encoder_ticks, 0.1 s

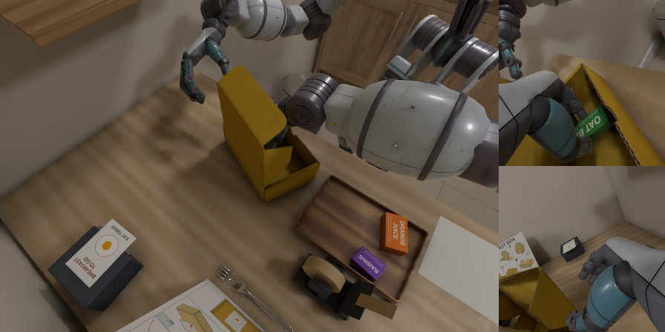R joints 33 22 -3 107 64 -60 32, 711 -138 934, 4 87 -49, 100 -4 0, 62, tips 22 18 154, 30 100 155, 6 100 155. L joints 89 40 -93 105 72 -39 -32, 643 -8 816, 28 0 -96, 4 100 1, 31, tips 22 -32 153, 30 -83 155, 6 -83 154. Torso joints 488. Base. Camera 901 369 1381, -28 -48 -84, -86 50 0
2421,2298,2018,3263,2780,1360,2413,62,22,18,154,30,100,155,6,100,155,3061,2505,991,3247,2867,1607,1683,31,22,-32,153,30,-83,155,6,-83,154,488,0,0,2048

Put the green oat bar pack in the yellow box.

2422,2298,2019,3262,2781,1360,2412,62,22,17,154,30,100,155,6,99,154,3054,2503,991,3240,2869,1609,1676,16,23,-41,152,30,-76,153,6,-83,153,489,0,0,2048
